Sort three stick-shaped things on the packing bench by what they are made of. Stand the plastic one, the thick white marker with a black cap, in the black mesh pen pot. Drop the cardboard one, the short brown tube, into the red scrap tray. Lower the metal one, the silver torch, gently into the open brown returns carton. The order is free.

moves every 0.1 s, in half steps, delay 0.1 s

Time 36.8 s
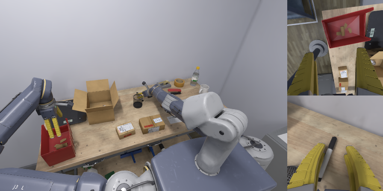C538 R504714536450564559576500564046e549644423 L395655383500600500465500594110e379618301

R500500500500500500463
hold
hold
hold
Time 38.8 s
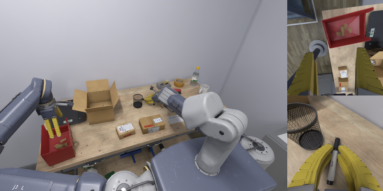C538 R517714515433564539550500586025e542631420 L395655383500600500465500594110e379618301

hold
hold
hold
R500498500498500498500
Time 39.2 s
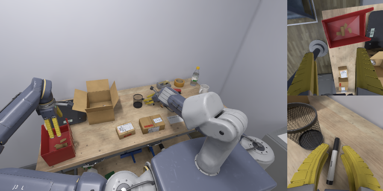C538 R517714515433564539550500586038e542631420 L395655383500600500465500594110e379618301

R504488501495500493500
R508476500491500483500
R510476500487500476500
R514486497482500471521
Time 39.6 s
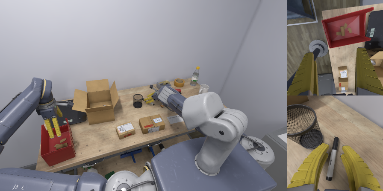C538 R519710515440572535550500586038e541628420 L395655383500600500465500594110e379618301

R519496494482500469500
R523498493481500467500
R524498489481498467500
R528496486481500467500
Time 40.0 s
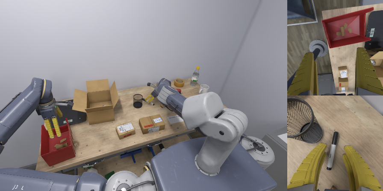C538 R523710514459588524550500587060e541628419 L395655383499600500465500594110e379618301

R529492482481500467500
R527488480481500467500
R527486480482500469500
R527484480482500471500
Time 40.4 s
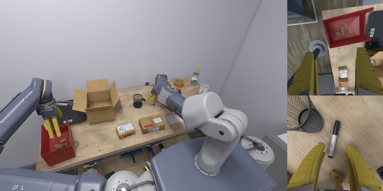C538 R529707510481598511550500587059e541629420 L395655383499600500465500594110e379618301

R523482481485500476500
R519480484488500480500
R515480485490500482500
R512484487491500485500
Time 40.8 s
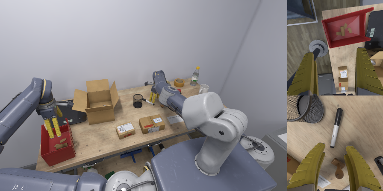C538 R533703507497600503550500586059e542629420 L395655383500600500465500594110e379618301

R507492493
hold
hold
hold
hold
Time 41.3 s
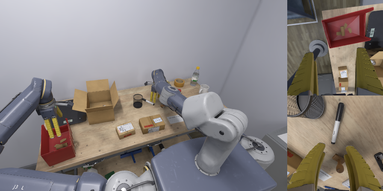C538 R534702506500600500550500587059e543629421 L395655383500600500465500594110e379618301

R496528493500508500466
R491554487500516500500
R491562487500514500500
R497552494500508500500
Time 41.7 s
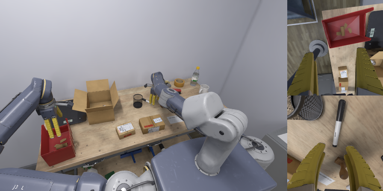C538 R533711504500600500557500582052e542634420 L395655383500600500465500594110e379618301

R500542498
R500534500
R500516500
R500506500
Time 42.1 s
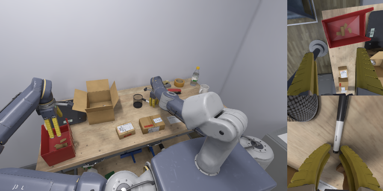C538 R533718503500600500558500582027e543638420 L395655383500600500465500594110e379618301

hold
R500500500500500500482
hold
hold
hold
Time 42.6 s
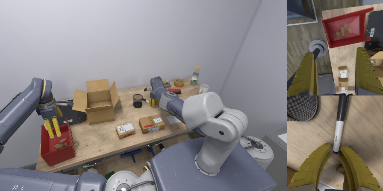C538 R533718503500600500558500582020e543638420 L395655383500600500465500594110e379618301

hold
hold
R500498500
R505474503500500500494
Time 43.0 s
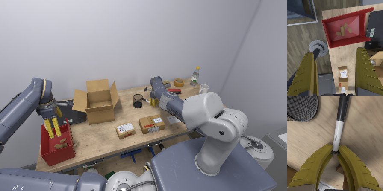C538 R533717503500600500558500582014e543638420 L395655383500600500465500594110e379618301

R510446508
R513424512
R514418511
R514420511500500500504
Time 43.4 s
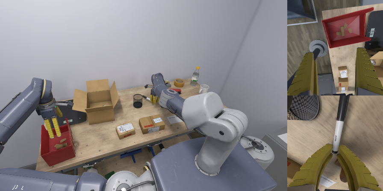C538 R535706505500600500558500582013e542630420 L395655383500600500465500594110e379618301

R514426511
R514434509
R510444508
R507468503
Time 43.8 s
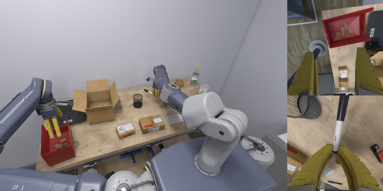C538 R538691507500600501558500582013e544623421 L395655383500600500465500594110e379618301

hold
R500500500
hold
hold
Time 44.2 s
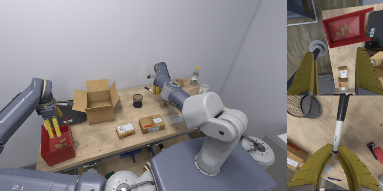C538 R538688508500600500558500582013e544622422 L395655383500600500465500594110e379618301

hold
R500502500500530500500
R500500500500560500500
R500500500500582500500e502504502
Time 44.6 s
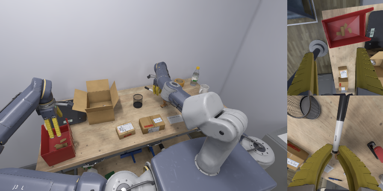C538 R538688508500600500569500573013e544623422 L395655383500600500465500594110e379618301

R500500500500594500500
R500500500500600500500
R500500500500600500500
R500500500500600500500
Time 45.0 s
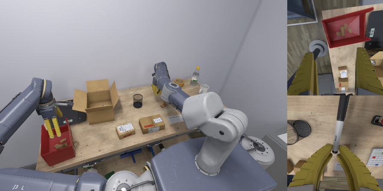C538 R538688508500600500599500514013e544624422 L395655383500600500465500594110e379618301

R500500500500602500500
R500500500500602500500
R500500500500600500500
R500500500500590500500
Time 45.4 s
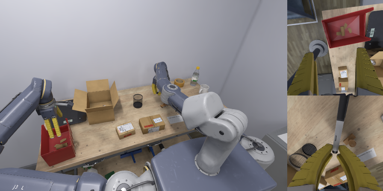C538 R538688508500600500583500444013e544627421 L395655383500600500465500594110e379618301

R496498499498574502500
R480488494494548509500
R465478487489524516500
R452468483487514525500
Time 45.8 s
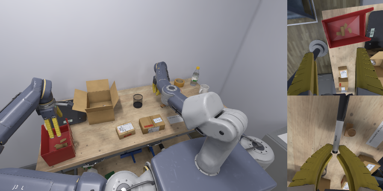C538 R536686507496600498549500413013e545627422 L395655383500600500465500594110e379618301

R443464481485514529500
R439462481484514532500
R436464484486514533500
R436464488486516533500
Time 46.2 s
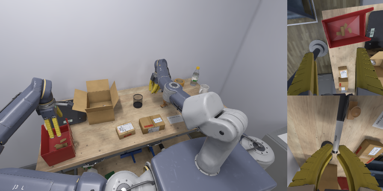C538 R524679503475596489540500408013e547623424 L395655383500600500465500594110e379618301

R436466488488516533500
R437468492488516533500
R437468492490516534500e493484495
R438470496492514534500
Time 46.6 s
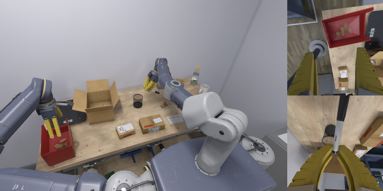C538 R510672500452586485529500404013e547620423 L395655383500600500465500594110e379618301

R438470498492514534500
R441472499492516532500
R443474501492516534500
R445476503494516534500
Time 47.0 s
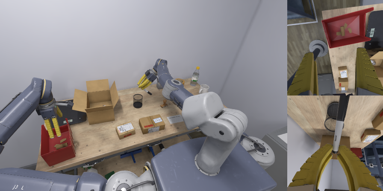C538 R498666500431571487518500402013e544619422 L395655383499600500465500594110e379618301

R450478506496516533500
R454482507498516533500
R458484504498514531500
R464488505499512527500
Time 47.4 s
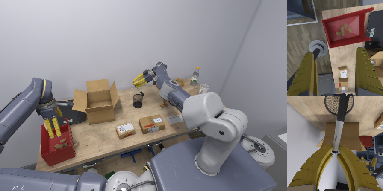C538 R487662501415552494507500400013e540619419 L395655383499600500465500594110e379618301

R471490506499510525500e490490492
R476494505500510520500e495484495
R484496503499508516500e495486497
R490498500500504508500e497492496
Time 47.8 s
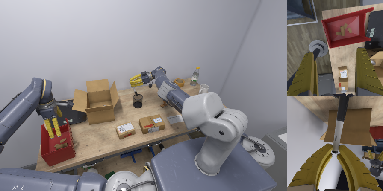C538 R481660502407537500500500400013e539618418 L395655383499600500465500594110e379618301

hold
R500500500500500500500
hold
hold
hold
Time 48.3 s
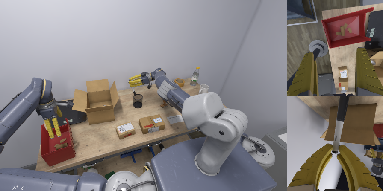C538 R481660502406534501498500400013e539617418 L395655383500600500465500594110e379618301

R511526502
R521556502
R527572505
R527570505
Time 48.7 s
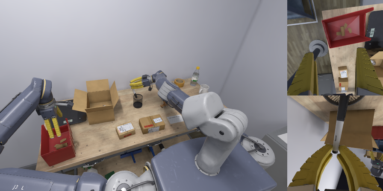C538 R484669502406534501498500400013e541622420 L395655383500600500465500594110e379618301

R525566503
R521560502
R518548500
R516538501
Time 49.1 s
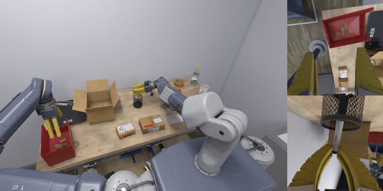C538 R489681503406534501499500400013e545630422 L395655383500600500465500594110e379618301

R511530502
R506522501500500500522
R504510501
hold
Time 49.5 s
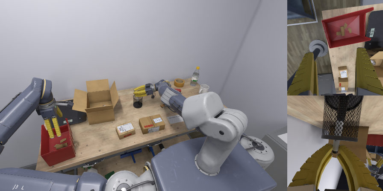C538 R490686503406534501499500400013e546633423 L395655383500600500465500594110e379618301

hold
hold
hold
hold
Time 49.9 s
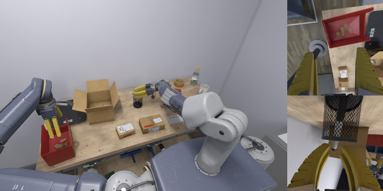C538 R491686503406534501498500400036e546633423 L395655383500600500465500594110e379618301

hold
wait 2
R518478500
R539456501500500500540
R554434504500500500540
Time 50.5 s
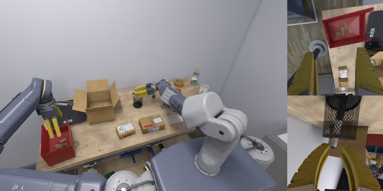C538 R495682503406534502498500400037e546629422 L395655383500600500465500594110e379618301

R556428507500500500540
R557422511500500500540
R556424514500498500540
R551430512500498500540e527454513
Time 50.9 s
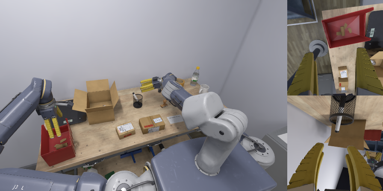C538 R506666505406534502498500400081e547619423 L395655383500600500465500594110e379618301

R545438512500500500529
R536446509
R530458508
R517476505
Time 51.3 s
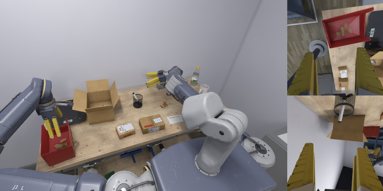C538 R515655508406534502498500400110e552612425 L395655383500600500465500594110e379618301

hold
hold
hold
hold
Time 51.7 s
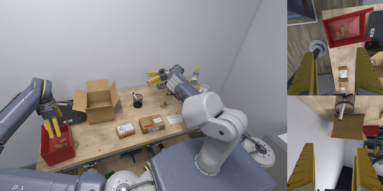C538 R515654508406534502498500400110e552611425 L395655383500600500465500594110e379618301

hold
hold
hold
hold
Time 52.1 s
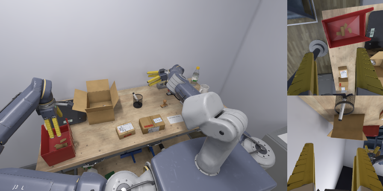C538 R515654508406534502498500400110e552611425 L395655383500600500465500594110e379618301

hold
hold
hold
hold
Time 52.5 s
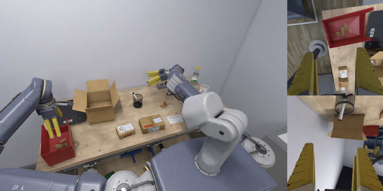C538 R515654508406534502498500400110e552611425 L395655383500600500465500594110e379618301

done
